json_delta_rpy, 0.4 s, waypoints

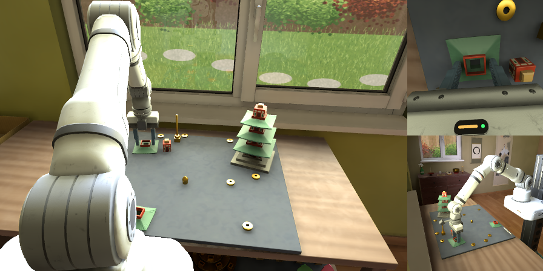R 696 135 41, 0 0 -100, 16 -99 0, 51. Base. Camera -159 -167 600, 86 7 -51, 10 -99 2

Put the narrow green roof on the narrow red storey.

{"arm": {"position": {"x": 0.3, "y": 0.1, "z": 0.3}, "grip": 0.29}, "base": {"forward": -0.1, "left": 0.0, "turn_left": 0.0}}
